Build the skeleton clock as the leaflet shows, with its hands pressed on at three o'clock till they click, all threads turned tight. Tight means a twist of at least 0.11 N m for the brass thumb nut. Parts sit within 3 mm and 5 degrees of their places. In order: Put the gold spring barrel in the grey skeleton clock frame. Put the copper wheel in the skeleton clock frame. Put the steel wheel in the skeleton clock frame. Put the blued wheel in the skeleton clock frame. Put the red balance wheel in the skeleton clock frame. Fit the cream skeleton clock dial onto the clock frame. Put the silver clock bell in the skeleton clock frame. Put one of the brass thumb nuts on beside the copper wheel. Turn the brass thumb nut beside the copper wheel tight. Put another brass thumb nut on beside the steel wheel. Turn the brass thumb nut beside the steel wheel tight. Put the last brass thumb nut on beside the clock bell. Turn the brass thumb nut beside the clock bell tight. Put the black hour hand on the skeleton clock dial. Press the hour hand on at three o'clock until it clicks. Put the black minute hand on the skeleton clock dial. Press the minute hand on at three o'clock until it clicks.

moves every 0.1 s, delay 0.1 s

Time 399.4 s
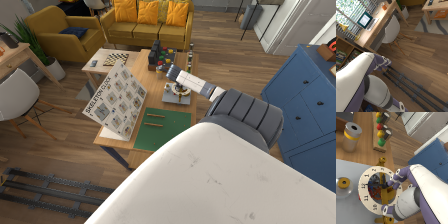C555 R521655407501600504561496579043t515518625i524576625m507576625r490541566l479539560e569606331 L381562276500600500578500438096t515512623i521394624m504394625r487393622l472396602e376544188 E448555

R498504499
R498502500
R499500500i501499500
R499498500
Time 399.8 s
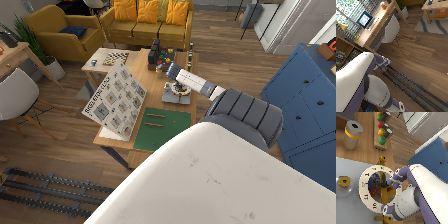C555 R521655406500600501561499580044t515518625i525577626m507576625r490541566l479539560e569606331 L381562276500600500578500438096t515512623i521394624m504394625r487393622l472396602e376544187 E448555

hold
Ri499499500
hold
hold
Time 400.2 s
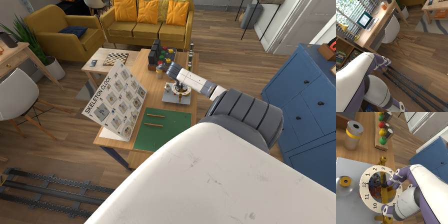C555 R521654406500600500560500580043t515518625i525576626m507576625r490541566l479539560e569605331 L381562276500600500578500438096t515512623i521394624m504394625r487393622l472396602e376544186 E448555

hold
R503501507t500511500i499493500m500489501
R506501514
R507501519t500505500i500492499m500495500
R507501518t500501499i500496499m500498499e496495507
